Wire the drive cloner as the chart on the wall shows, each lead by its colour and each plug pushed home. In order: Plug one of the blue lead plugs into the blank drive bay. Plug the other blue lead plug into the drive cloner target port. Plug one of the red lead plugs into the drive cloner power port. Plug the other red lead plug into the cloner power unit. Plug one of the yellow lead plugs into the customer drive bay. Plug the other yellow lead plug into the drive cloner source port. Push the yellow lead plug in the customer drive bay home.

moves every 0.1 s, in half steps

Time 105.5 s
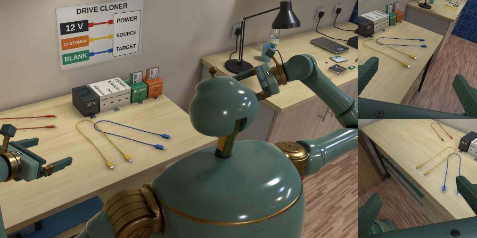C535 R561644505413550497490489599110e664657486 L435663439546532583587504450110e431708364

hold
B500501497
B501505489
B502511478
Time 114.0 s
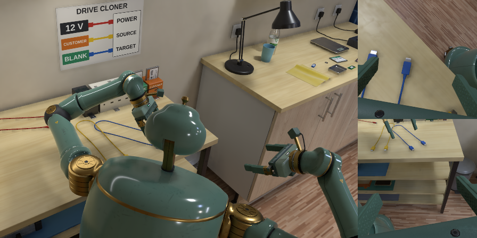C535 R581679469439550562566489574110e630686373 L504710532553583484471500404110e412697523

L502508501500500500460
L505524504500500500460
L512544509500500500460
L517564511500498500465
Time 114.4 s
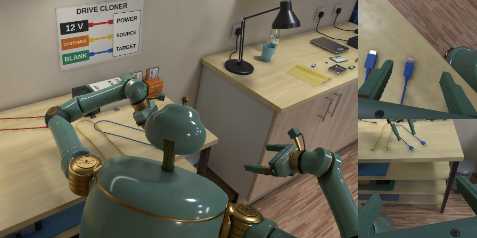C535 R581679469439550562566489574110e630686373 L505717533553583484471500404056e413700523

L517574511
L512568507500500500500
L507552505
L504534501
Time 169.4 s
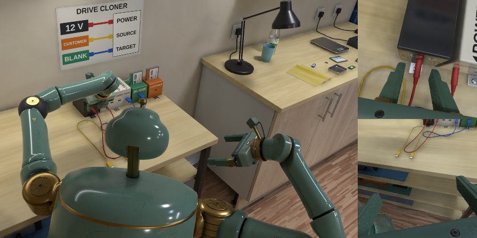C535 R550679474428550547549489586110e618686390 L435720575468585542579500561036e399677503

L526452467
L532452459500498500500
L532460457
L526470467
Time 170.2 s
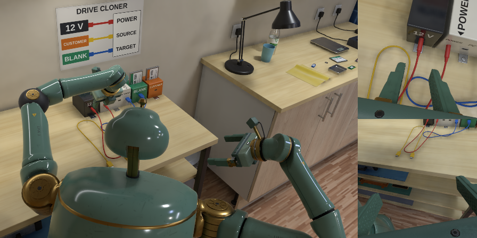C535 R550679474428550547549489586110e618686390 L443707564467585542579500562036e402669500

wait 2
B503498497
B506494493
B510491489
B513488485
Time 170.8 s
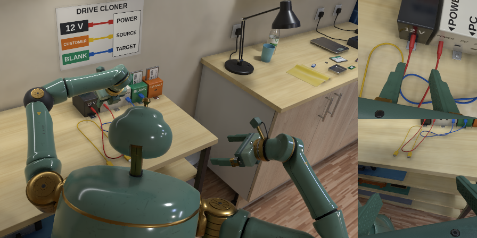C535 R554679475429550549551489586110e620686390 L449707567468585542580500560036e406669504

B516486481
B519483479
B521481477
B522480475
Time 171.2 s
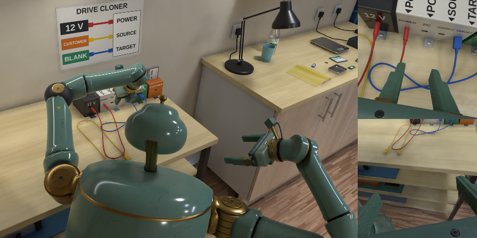C535 R566679477432550553556489582110e628686389 L467707576471585544583500555036e421669515

B522480474
B523480474
B522480475
B521481477
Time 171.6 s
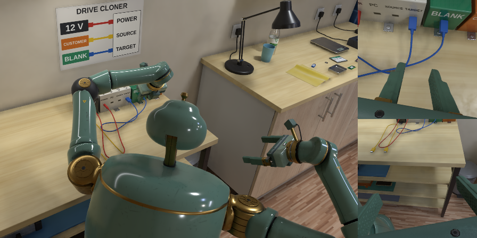C535 R582679479436550558561489578110e637686386 L490707585474585546587500549036e439669528

B518483479
B516486482
B513488486
L498498499 B510491489
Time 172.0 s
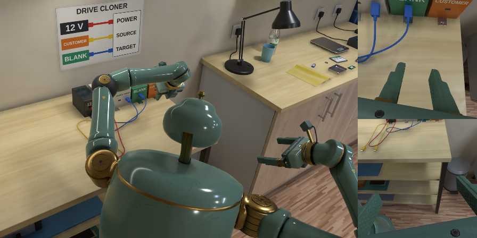C535 R593679480439550561565489575110e643686384 L507707590476585547590500544036e454669536

B506495493
hold
hold
hold
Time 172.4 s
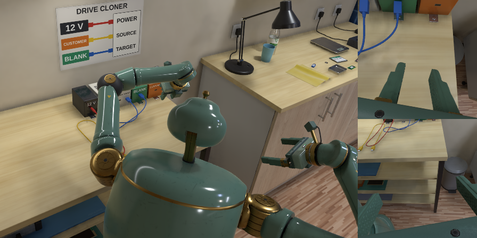C535 R596679480440550562566489574110e644686384 L511707591477585548590500543036e457669538

hold
hold
hold
L497500492500508500500
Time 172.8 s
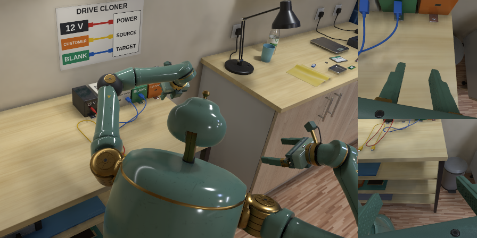C535 R596679480440550562566489574110e644686384 L511707591477585548590500543036e457669538

L495500485500516500500
L491500479500524500500
L491502475501532498500
L490504472501536498500
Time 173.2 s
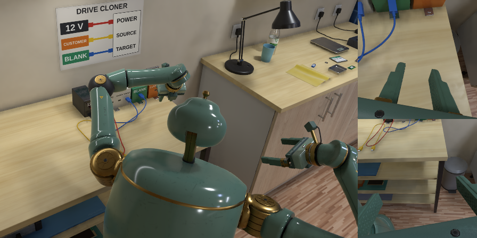C535 R596679480439550562566489574110e644686384 L509708588485585551596500528036e449670537

L489504470498538499500
L487504467498538499500
L488504465498538499500
L487504467500540500500
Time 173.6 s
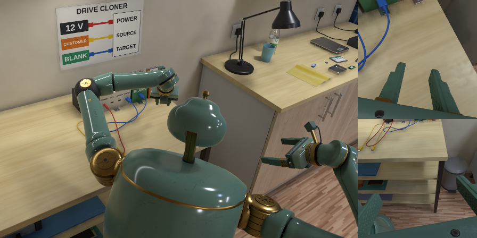C535 R596679480439550562566489574110e644686384 L507709580502585553600499497036e438674534

L489504468501540498500
L490504466499538497500
L488504465498538499500
L488504465500538500500
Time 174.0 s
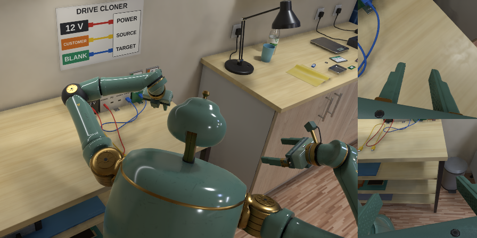C535 R596679480439550562566489574110e644686384 L504710573517584551595499470036e427678530

L488504465500538500500
L488504465498540499500
L489504463498540499500
L489504463499538497500
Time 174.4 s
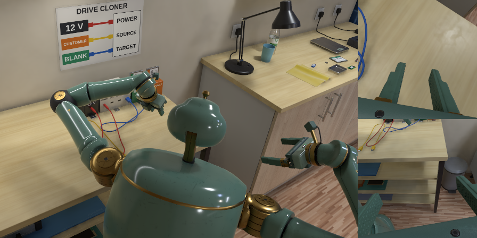C535 R596679480439550562566489574110e644686384 L502711566531584544583499444036e418683525

L486502464499538497500
L486502464499540497500
L486504464500540500500
L487504462500538500500
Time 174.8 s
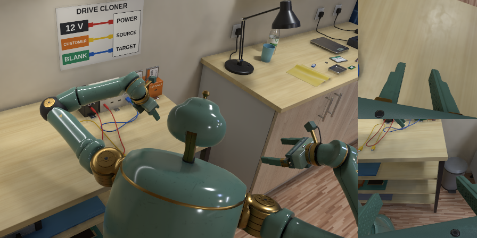C535 R596679480439550562566489574110e644686384 L499711559543584534564499423036e411687519

L487504462498538499500
L487502462499538497500
L485504462501540498500
L485504462501540498500
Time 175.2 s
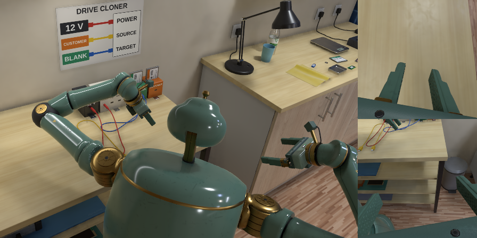C535 R596679480439550562566489574110e644686384 L497712552551583523544498410036e405691514

L485504462498538499500
L485502462498538499500
L485502462500540500500
L483502461500540500500
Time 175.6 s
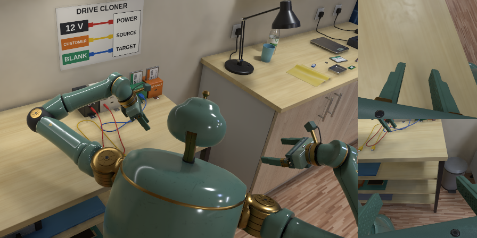C535 R596679480440550562566489574110e644686384 L493713543556583506513499401036e402693510

L483504461498538499500
L483504461498538499500
L483504461500540500500
L483502461501540498500
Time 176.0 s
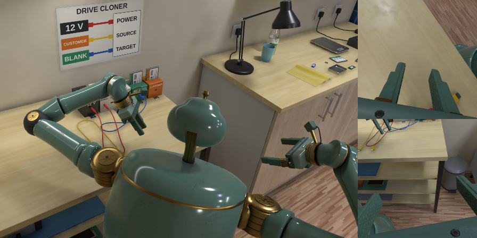C535 R596679480440550562566489574110e644686384 L490714535555583491485499401036e400694507

L483502463501540498500
L481504462498538499500
L481504462500538500500
L481504460500540500500
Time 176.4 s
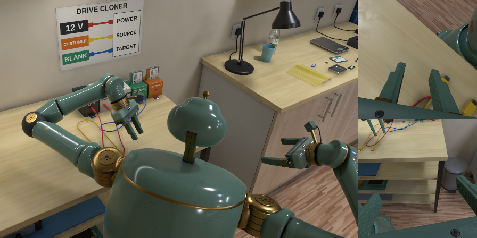C535 R596679480440550562566489574110e644686384 L486715528552582477459500409036e399695505

L481502462500540500500
L481502462498540499500
L480502464500538500500
L482502465500536500500
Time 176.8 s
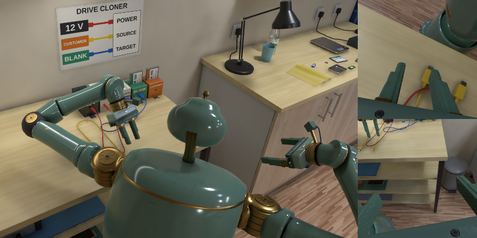C535 R596679480440550562566489574110e644686384 L481716520543582463435500424036e399695505

L484502470500532500500
L486502475498524499500
L490502483500518500500
L494500489500510500500
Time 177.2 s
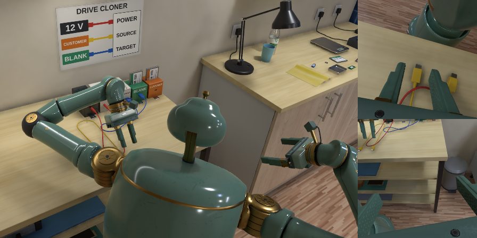C535 R596679480440550562566489574110e644686384 L479716516537582457424501436036e399695505

hold
hold
L500500500
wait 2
L500500500
L502500501
hold
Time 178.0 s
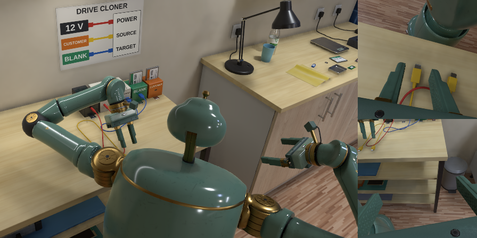C535 R596679480440550562566489574110e644686384 L479716516537582456423500436036e400695506

hold
hold
L498512499
L497528497
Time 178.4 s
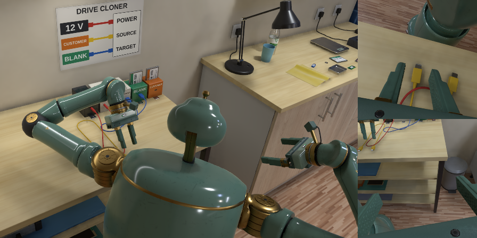C535 R596679480440550562566489574110e644686384 L479718516537582456423500436036e399695506

L496544494
L496552494
L495546496
L497536497
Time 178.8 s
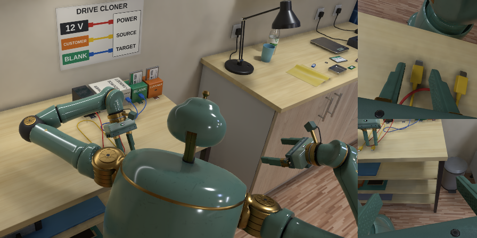C535 R596679480440550562566489574110e644686384 L478728515537582456423500436036e398698502

L499524497
L501516498
L500508500
hold
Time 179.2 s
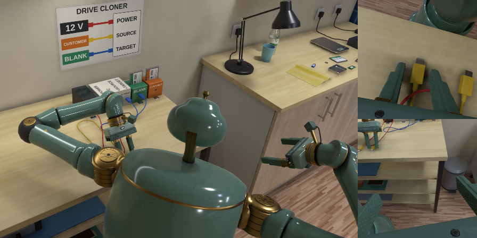C535 R596679480440550562566489574110e644686384 L478731515537582456423500436036e397698502

hold
L500498500500500500464
hold
hold
hold
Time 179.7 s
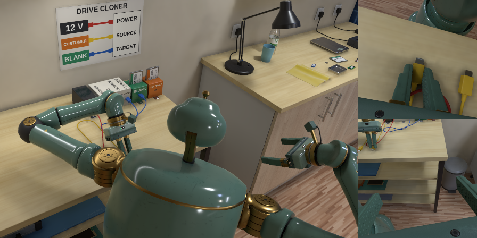C535 R596679480440550562566489574110e644686384 L478731515537582456423500436016e397698502

L500498500500498500500
L504484512500492500500
L509466527500486500500
L515448543502478501500
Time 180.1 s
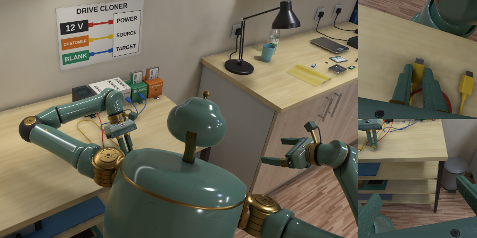C535 R596679480440550562566489574110e644686384 L479728518539582458427500432016e398698503

L519440555502472501500
L521444565500470500500
L523456567500472500500
L519474555500468500500
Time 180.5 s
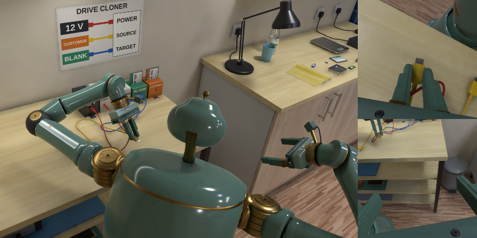C535 R596679480440550562566489574110e644686384 L484717530546582466442500419016e402695510

L513488538503464499500
L510494530503460499500
L510496530502460501500
L513498538500460500500
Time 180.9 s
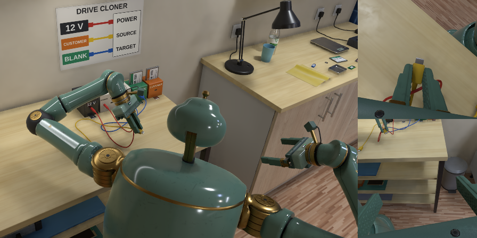C535 R596679480440550562566489574110e644686384 L486715537553582479462500407016e402695509

L513498544500460500500
L514498546500462500500
L514500546502462501500
L514500546503460499500
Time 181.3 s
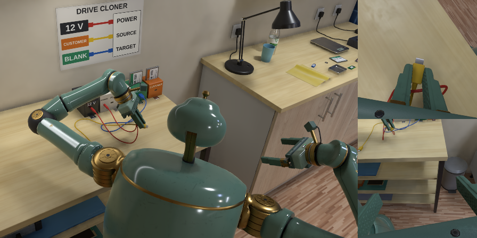C535 R596679480440550562566489574110e644686384 L489715547556582496493499400016e403695511

L514498546503460499500
L512498546502460501500e510490513
L511498548502460501500
L511498548502460501500
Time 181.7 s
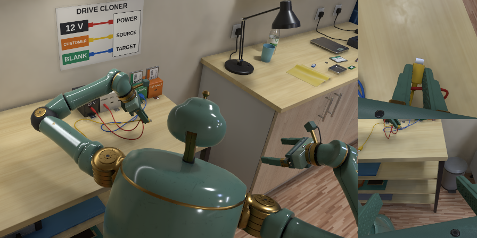C535 R596679480440550562566489574110e644686384 L492714557555582512522500402016e405694513

L511498548502460501500
L511500548502460501500
L511498548503460499500
L510498545501462498500
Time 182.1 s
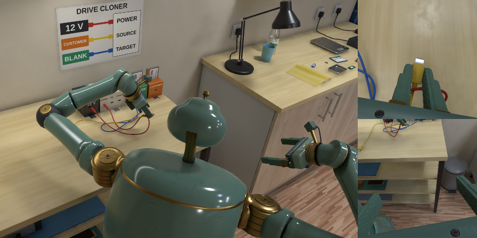C535 R596679480440550562566489574110e644686384 L494714566550582526545500411016e408693518

L510498545500462500500
L510500545502460501500
L510498545502460501500
L508498544502460501500
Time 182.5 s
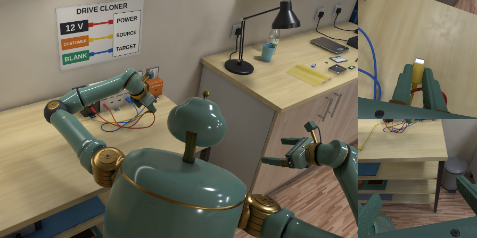C535 R596679480440550562566489574110e644686384 L496714576542582539568500427016e414692523

L507498546502460501500
L508498544502460501500
L508498544502462501500e537480526
L508498544502462501500
